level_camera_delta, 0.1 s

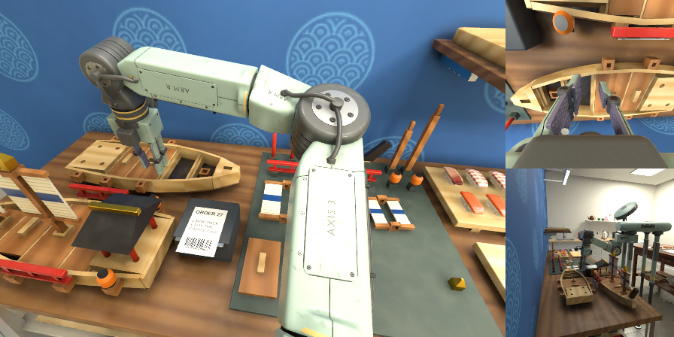R -244 369 460, -4 98 17, -99 -7 15, 30. Base. Head 29 40. Camera 498, 0 65 76, 100 0 0

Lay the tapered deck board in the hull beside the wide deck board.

R552494461493500498500 B500500500 E500500
